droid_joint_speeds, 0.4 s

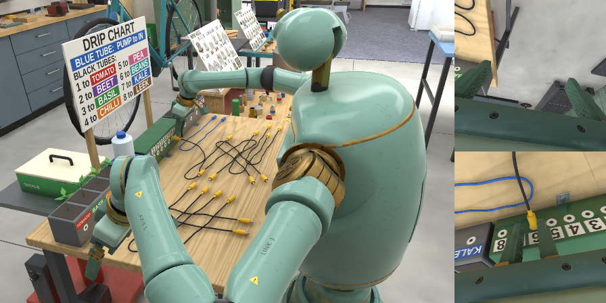R joints 90 51 -76 85 100 -93 62, 635 -337 79, 31 0 -95, 2 100 1, 21. L joints 58 82 -32 132 109 -104 78, 459 360 166, 43 -1 -90, 0 100 -1, 110. Torso joints 232. Base. Camera 63 799 692, 28 -83 -49, -95 -31 -2

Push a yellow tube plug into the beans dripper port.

[0.10, 0.39, -0.20, 0.54, 0.02, -0.38, 1.69, 0.72, 0.00, 0.00, 0.00, 0.00, 0.00, 0.00, 0.00, 0.00, 0.000, 0.000, 0.000, 0.000]
